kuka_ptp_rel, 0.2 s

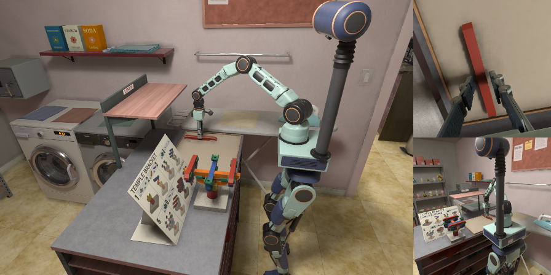R joints 31 55 18 77 -19 51 -12, 592 -209 51, 0 0 -100, -7 100 0, 34. Torso joints 431. Base. Camera 182 1160 844, 22 -84 -50, -97 -24 -3

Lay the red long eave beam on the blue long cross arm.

PTP_REL {A1 -0.22, A2 1.09, A3 -0.31, A4 -0.23, A5 -0.18, A6 -0.89, A7 0.11}
